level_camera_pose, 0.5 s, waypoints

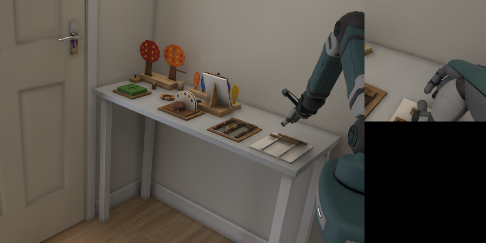R 453 613 1522, -42 84 34, 62 0 78, 8, tips 18 31 106, 18 63 108, 7 44 74. Base. Camera 681, 3 39 92, 100 -9 0
R613653630458584534562500578008t500500500i500500500m500500500 B500500500

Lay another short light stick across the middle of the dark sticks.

B492500496
